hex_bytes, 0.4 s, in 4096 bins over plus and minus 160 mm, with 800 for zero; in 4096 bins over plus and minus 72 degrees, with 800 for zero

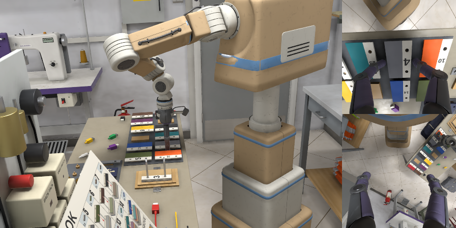R 154 96 1488, 0 100 0, -79 0 -61, 126, tips 0 -74 146, 0 74 147. L -48 602 1189, 0 100 0, 4 0 -100, 61, tips 0 39 146, 0 -38 146. Base. Camera 623, -2 38 93, 100 6 0

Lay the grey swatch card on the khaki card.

8008008008008008000008008008008008008008068088148008027F29878007BE800800844800800800800
